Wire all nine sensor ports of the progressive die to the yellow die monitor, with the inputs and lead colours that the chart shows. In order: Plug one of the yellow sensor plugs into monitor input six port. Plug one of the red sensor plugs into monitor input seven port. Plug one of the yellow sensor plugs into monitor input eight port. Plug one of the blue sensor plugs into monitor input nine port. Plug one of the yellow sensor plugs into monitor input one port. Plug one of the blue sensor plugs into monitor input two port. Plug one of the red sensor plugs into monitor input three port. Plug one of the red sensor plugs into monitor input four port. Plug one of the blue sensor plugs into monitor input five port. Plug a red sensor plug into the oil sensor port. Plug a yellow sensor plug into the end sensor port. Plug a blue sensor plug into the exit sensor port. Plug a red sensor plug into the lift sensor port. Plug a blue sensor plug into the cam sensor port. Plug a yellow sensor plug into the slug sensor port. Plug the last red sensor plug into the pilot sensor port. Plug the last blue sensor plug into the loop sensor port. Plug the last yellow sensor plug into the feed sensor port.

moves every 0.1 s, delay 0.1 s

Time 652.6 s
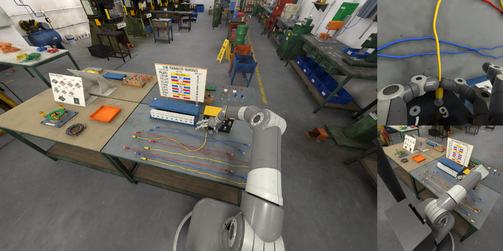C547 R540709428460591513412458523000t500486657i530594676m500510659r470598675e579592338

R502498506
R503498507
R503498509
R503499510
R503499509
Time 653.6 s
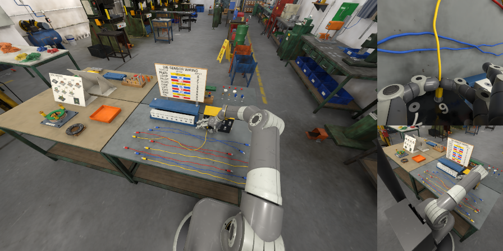C548 R541709430460591514412458523000t500486657i530594676m500509659r470598675e578592338

R500499498
hold
hold
Ri500503499m500489493r500502499
Rt500502498i500512494m500497497r500512493
Rt500495500i500522488m500506500r500516490
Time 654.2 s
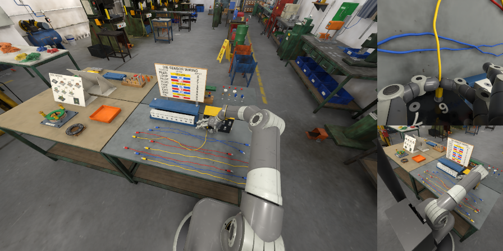C548 R541709429460591514412458523001t500486657i530598674m500510659r470601674e578592338

Rt500492501i500519489m500509501r500522485
Rt500492501i500516489m500510501
Rt500496501i500511491m500506501r500510491
Rm500502500
Rr500504496
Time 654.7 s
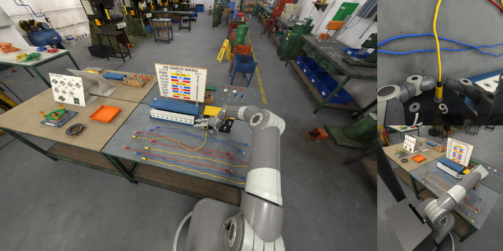C548 R541709429460591513412458523018t500478658i530623659m500520660r470620661e578592338

R500499499r500503497
R499497497r500503497
R499492494499500499500
R498486490499500497500r500503497
R498482485498501494500r500503497
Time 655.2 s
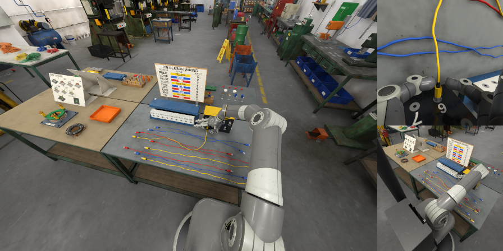C548 R540706426462591513412460523018t500478658i530623659m500520660r470618662e578587336

R500481480496503492500r500503497
R505483478496506492500r500503497
R511489476496510493500
R517494475496513494500r500505496
R521499475496515494500r500506495
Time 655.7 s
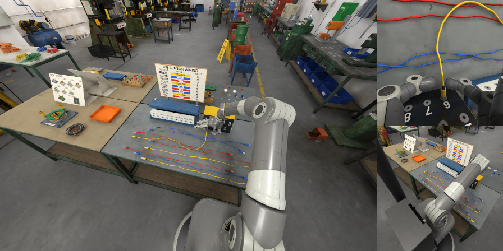C548 R545698414476596511412473539018t500478658i530623659m500520660r470616664e571570330

R523502476497516495500r500506495
R523503476497517496500r500505496
R523503475496517496500r500505496
R523503476496517495500r500504496
R523503476496517496500
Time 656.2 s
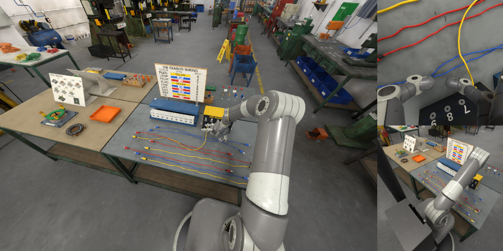C548 R558700401488599511428483567018t500478658i530623659m500520660r470622659e567560325

R524503476496516496500r500503497
R524503476496516496500r500503497
R523503476496517497500
R523503476495517497500
R523503476495517497500r500503497
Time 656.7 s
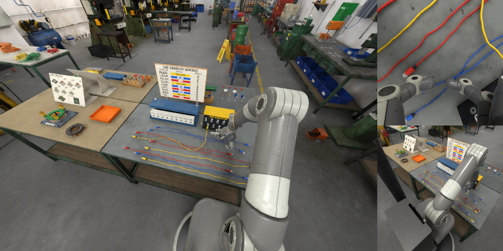C548 R571702387496600507453493588018t500478658i530623659m500520660r470620661e564555322

R521503478495515498500
R519502482496513498500r500503497
R516501486497510499500r500503497
R510501491498507499500r500503497
R506501494r500503497
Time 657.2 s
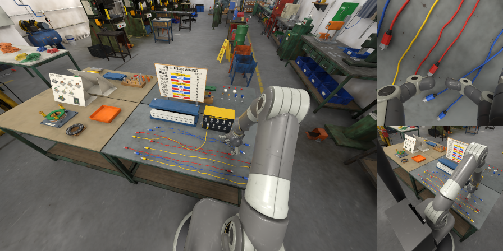C548 R580703378500600501474499596018t500478658i530623659m500520660r470618663e564554321

R501500498499501500500r500503497
hold
R500500500r500505496
hold
R498503499t500498500m500502500r500506495
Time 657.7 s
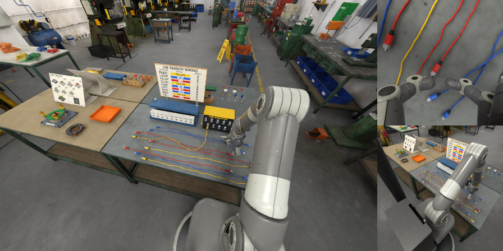C548 R581703377500600500475500597018t500478658i530623659m500520660r470619662e564554321

R496509499r500505496e494505506
R493518498m500501500r500504496e494510510
R490527498500501499500e496515513
R491529497r500502498e498517514
R494525498e499516512
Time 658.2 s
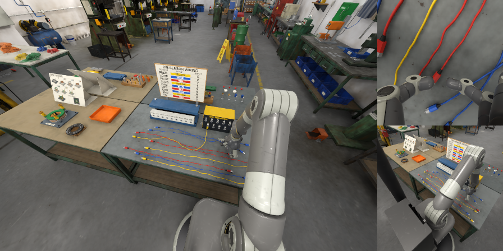C548 R577714376500600499476501597021t500477658i530623659m500521660r470624657e562561326

R497519499e501512509
R500512500e502508506
R501506500e501505503
R501503500
R500503500
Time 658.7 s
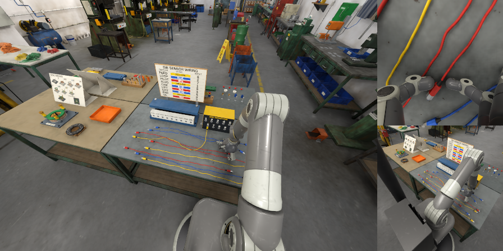C547 R576719376501600500476500597021t500477658i530623659m500521660r470625656e562564329

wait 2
Rt500505500m500496500
hold
Rm500496500
Rt500503501m500496501
Rt500503501m500496501
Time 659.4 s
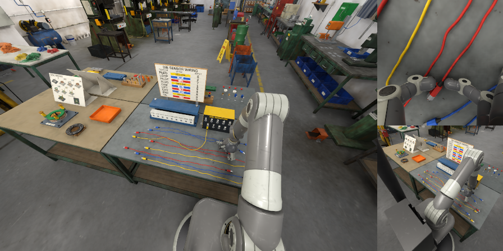C547 R576719376501600500476500597013t500480657i530623659m500517659r470625656e562564329

Rm500496501
Rt500499500m500499500
Rt500503498i500500499m500494497r500496503
Rt500506497i500496503m500489495r500493506
Rt500509496i500493506m500487493r500493506
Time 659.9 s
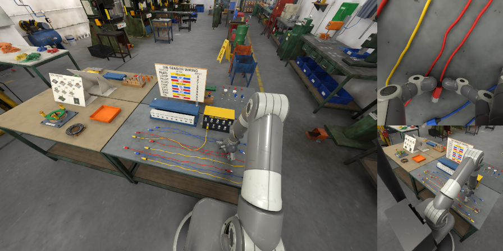C547 R576719376501600500475500597006t500482657i530621660m500512659r470624657e562564329

R501501499t500508497i500492507r500493506
R501498498t500508497i500491507m500490495r500492506
R500493498m500489495r500492506
R499487500499499500500t500508496i500492506r500492506
R496482504500496500500t500507497m500490495r500492505
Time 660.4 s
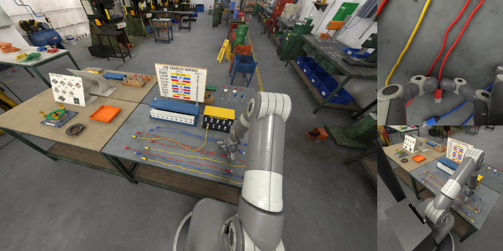C548 R576717376500600501475499597001t500485657i530612668m500509659r470616664e562562327

R494479508502493501500t500504498i500497502m500494497r500492505
R490481513504490501500t500504499m500495498r500492505
R488486517505486501500m500494497r500492505
R486491519505484502500t500505497m500492496r500492505
R486494520506484503500t500507497m500491495r500492504
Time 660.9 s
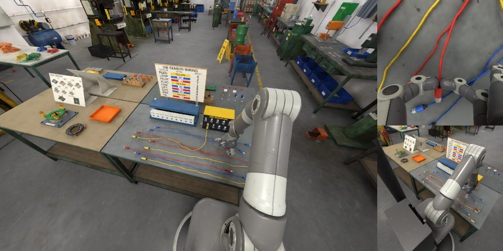C548 R571708383498600507457492590001t500485658i530608671m500510659r470604672e564557323

R486496520506483504500t500507496m500489494r500492504
R486497521506483504500t500508496m500488494
R486497521506483504500t500509495m500486492
R485497521506483505500
R486496521506484506500
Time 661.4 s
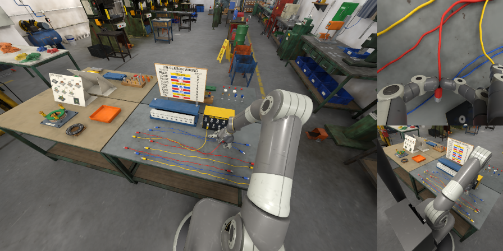C548 R563706395488598516432480570000t500486658i530608671m500509659r470595676e574561323

R487497521505484506500
R486497521505483506500
R486497521505483506500
R486497521504484506500
R487498521503485506500
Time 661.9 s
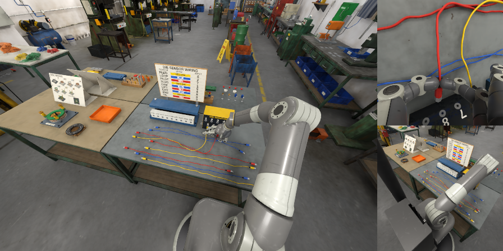C548 R555704406472594518416467543000t500486658i530608671m500509659r470595676e585571325

R489502521503486506500
R492507520502489505500
R496511517501493504500
R498514514501496502500
R501513511t500507496m500488494
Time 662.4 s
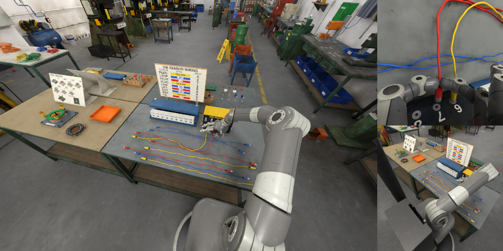C548 R550707417461591513412458523000t500486658i530608670m500509659r470595676e589585330

R501509507m500490495
R501506504t500504498i500499500m500494497r500499501
hold
Ri500498501r500499500
Ri500495503
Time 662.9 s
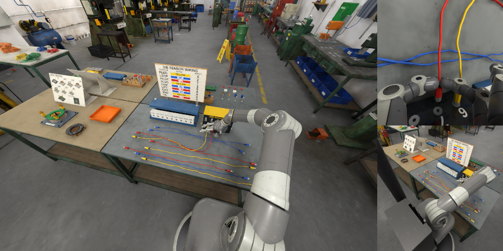C548 R550711420460591514412458522001t500486658i530606671m500510660r470594677e589589332

hold
R501498502501501500500
R503495507504503500500
R503495508504503500500
R502497506
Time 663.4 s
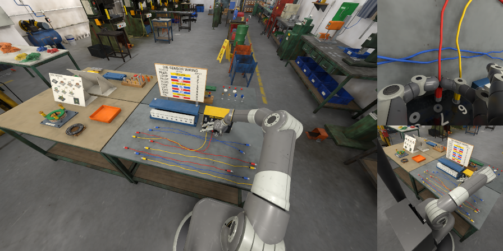C548 R551710422461590518413458523001t500486658i530602674m500510660r470594676e589588331

R501499506
R501500506
R502500506
R502499505
R503499505t500505497i500499500m500492496r500501500
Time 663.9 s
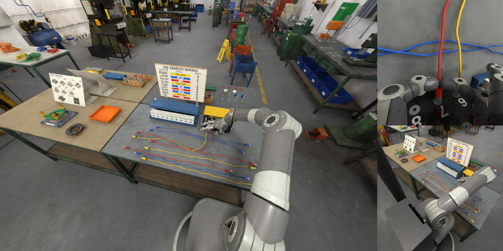C547 R552709425461590518413457524001t500486658i530602674m500510660r470594676e589590332

R504498506t500506497m500490495
R505498507t500507496i500499500m500489494
R504498508t500508496i500497501m500488493
R504499508t500509495i500496502m500487492
R503499508i500496502m500486492
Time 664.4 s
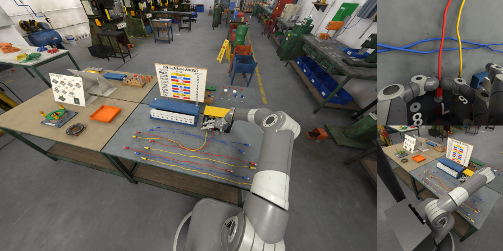C547 R553709426461590518413457524000t500486658i530598675m500510660r470595676e589591333

R502499505i500497501
R502499501
R501499499
R501499497
R500499497
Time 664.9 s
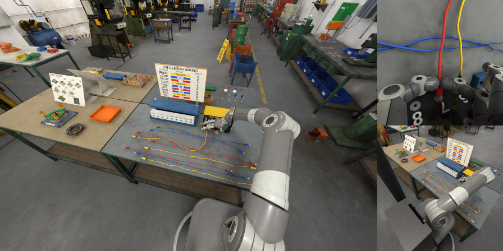C548 R553709426461590519413457524000t500486658i530595676m500509660r470595676e589590332

Rm500487493
Rt500509495m500486492
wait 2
Rt500508495i500503499m500488492r500503499
Rt500501497i500514493m500496496r500514492
Rt500494500i500517491m500506499r500517491
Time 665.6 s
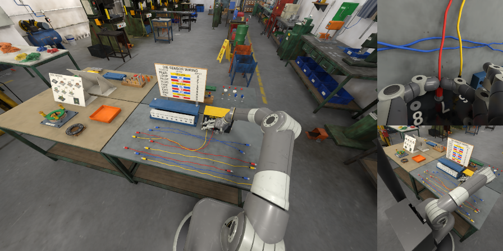C548 R553709426461590519413457524000t500486658i530600674m500510660r470599674e589590332

Rt500492500i500520487m500509500r500520487
Rt500492501i500516489m500510501r500516489
Rt500496500i500513490m500506501r500512490
hold
hold
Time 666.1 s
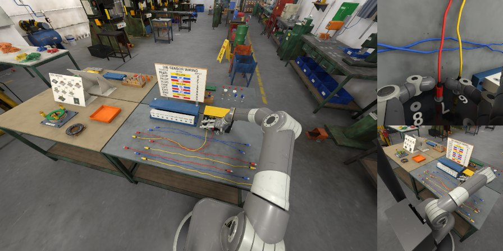C548 R553709425461590519413457524018t500478657i530624658m500520660r470623658e589590332

R500499499
R500496497
R499492494499499499500
R497486490498499497500
R498482485496500495500
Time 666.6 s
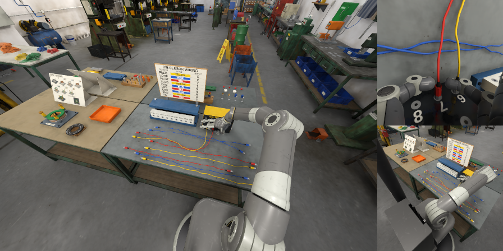C548 R552705423463591517412459523018t500478657i530624658m500520660r470624657e588585331

R502481479494501494500
R509484474493503493500
R518490469494505493500
R526495466495508494500
R533500463496510495500
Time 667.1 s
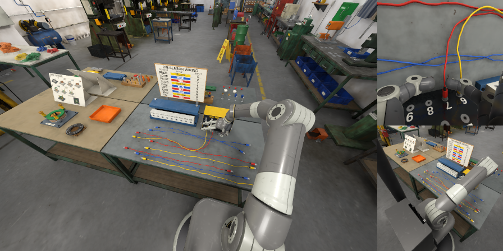C548 R560698408475596511410473534018t500478657i530624658m500520660r470624657e584569324

R535502462497511495500
R535503462497512495500
R536503462497512495500
R537504462496512496500
R536504463496511496500
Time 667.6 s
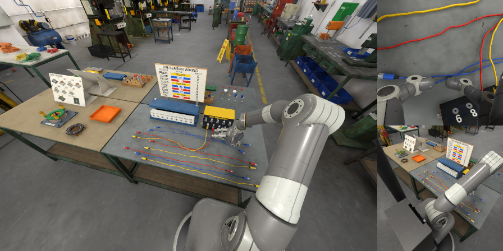C548 R580700387486598510418482555018t500478657i530624658m500520660r470624657e586558314

R536503463496511496500
R536503462496512496500e499488489
R536503462496512496500
R536503463496511496500
R536504463496511496500
